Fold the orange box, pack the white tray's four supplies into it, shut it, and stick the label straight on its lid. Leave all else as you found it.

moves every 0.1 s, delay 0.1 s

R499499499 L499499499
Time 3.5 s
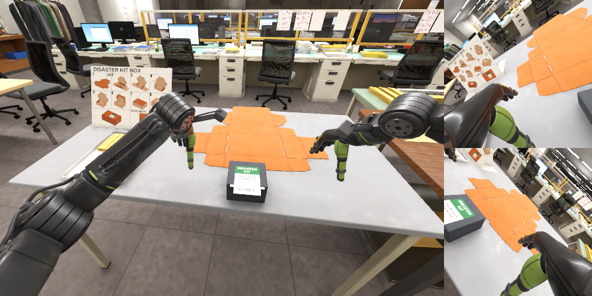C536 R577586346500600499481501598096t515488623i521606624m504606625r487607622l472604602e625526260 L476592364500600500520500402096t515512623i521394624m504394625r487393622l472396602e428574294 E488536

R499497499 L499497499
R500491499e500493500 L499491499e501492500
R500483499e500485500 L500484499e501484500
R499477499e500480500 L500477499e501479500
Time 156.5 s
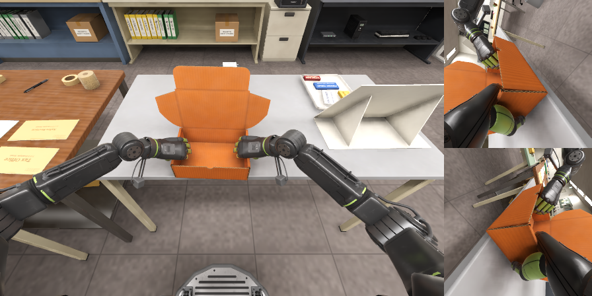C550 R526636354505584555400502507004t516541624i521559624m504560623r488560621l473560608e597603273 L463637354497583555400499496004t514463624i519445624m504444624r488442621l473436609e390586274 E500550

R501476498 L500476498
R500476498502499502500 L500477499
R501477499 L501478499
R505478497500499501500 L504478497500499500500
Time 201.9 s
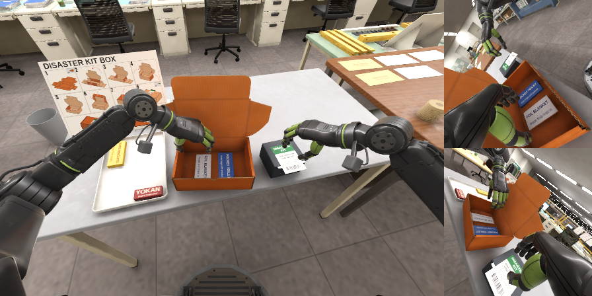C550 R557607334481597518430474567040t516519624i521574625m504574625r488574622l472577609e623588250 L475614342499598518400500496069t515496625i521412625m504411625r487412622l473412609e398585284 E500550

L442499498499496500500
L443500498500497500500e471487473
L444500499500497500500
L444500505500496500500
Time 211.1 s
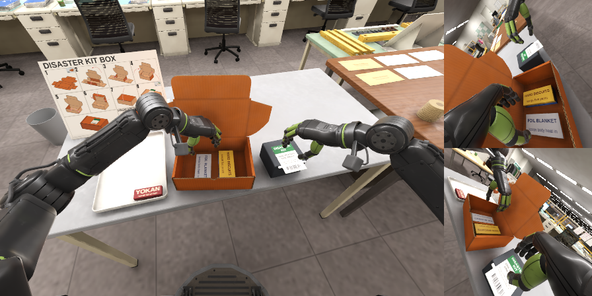C550 R557606334481597518430474567040t516519624i521574625m504574625r488574622l472577609e623588251 L483612342495599510419502442063t515492624i521414626m504415626r487414622l473412609e403589286 E500550

L453502498497466498500
L453503498498465497500
L452504498498465497500e479497478
L452504497498466497500
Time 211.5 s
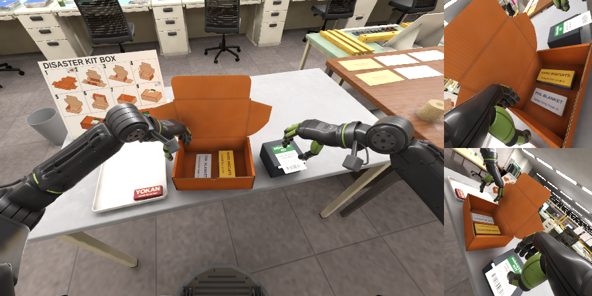C550 R557606334481597518430474567040t516519624i521574625m504574625r488574622l472577609e623588251 L463614341496600504459501409063t515492624i521414626m504415626r487414622l473412609e393589276 E500550

L453505497499466497500
L458514497499469497500
L464520498499474497500
L479515499499484499500
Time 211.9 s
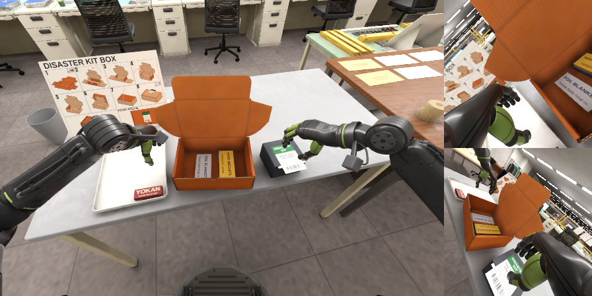C550 R557607334481597518430474567040t516519624i521574625m504574625r488574622l472577609e623588251 L445617341499600501501501400063t515492624i521414626m504415626r487414622l473412609e388589269 E500550

L493505499
hold
hold
hold
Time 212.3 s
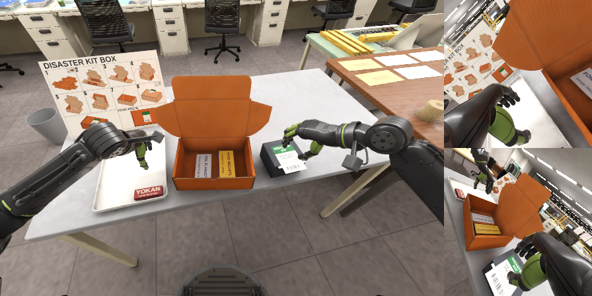C550 R557607334481597518430474567040t516519624i521574625m504574625r488574622l472577609e623588251 L440621341500600500515500401063t515492624i521414626m504415626r487414622l473412609e387590267 E500550

hold
hold
L501499499
hold
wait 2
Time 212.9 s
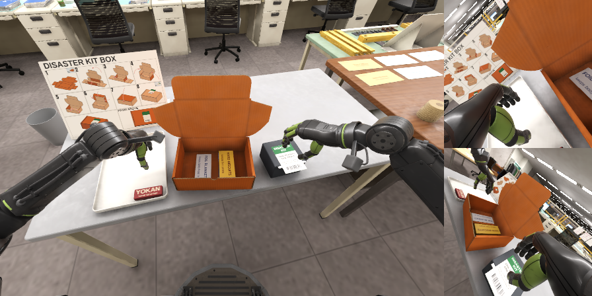C550 R557607334481597518430474567040t516519624i521574625m504574625r488574622l472577609e623588251 L440621341500600500515500401063t515492624i521414626m504415626r487414622l473412609e387590267 E500550

B496499502
B484495506
B469490512
B461488516
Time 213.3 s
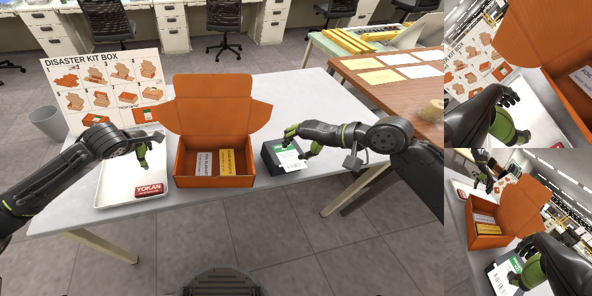C551 R557607333482597517430475567040t516519624i521574625m504574625r488574622l472577609e624588247 L441622339500600499515499401063t515492624i521414626m504415626r487414622l473412609e388590264 E500550

L502496494 B463488515
B474492510
B489497504
hold
